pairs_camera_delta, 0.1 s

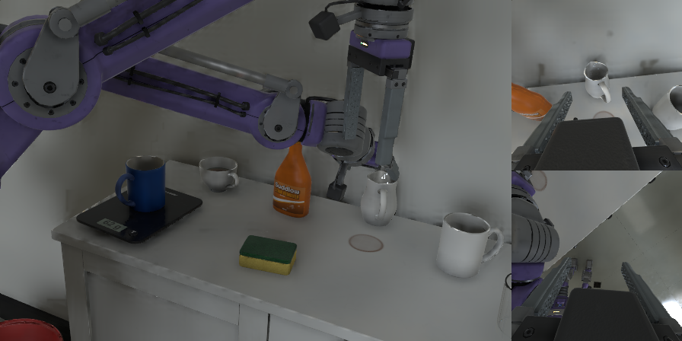R 143 -37 742, -5 91 40, 33 40 -86, 80. L 215 -2 1069, 36 25 90, 88 21 -41, 80. Camera 577, 5 -91 -40

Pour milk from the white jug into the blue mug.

done
